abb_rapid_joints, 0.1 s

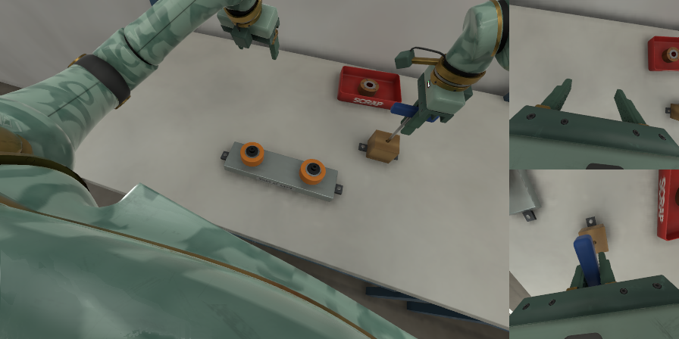R joints 94 19 -93 68 -125 105 96, 575 -124 958, -2 -2 -100, 98 17 -2, 18. L joints 59 40 -39 106 87 -123 -96, 574 263 1023, 48 3 -88, 4 -100 -1, 79. Torso joints 332. Base. Camera 126 31 1349, 41 22 -88, 47 -88 0
T_ROB_R: MoveAbsJ [93.6,19.5,-92.6,68.3,-124.6,105.1,96.0], vmax, fine, tool0;
T_ROB_R: g_MoveTo 17.6;
T_ROB_L: MoveAbsJ [59.4,39.6,-38.6,105.9,86.8,-123.0,-95.9], vmax, fine, tool0;
T_ROB_L: g_MoveTo 79.3;
Set_torso [332.1];
Set_base [0.0,0.0,0.0];

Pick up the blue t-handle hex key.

T_ROB_R: MoveAbsJ [98.0,19.9,-92.9,71.5,-122.8,108.4,91.1], vmax, fine, tool0;
T_ROB_R: g_MoveTo 0.0;
Set_base [-0.1,0.1,0.0];
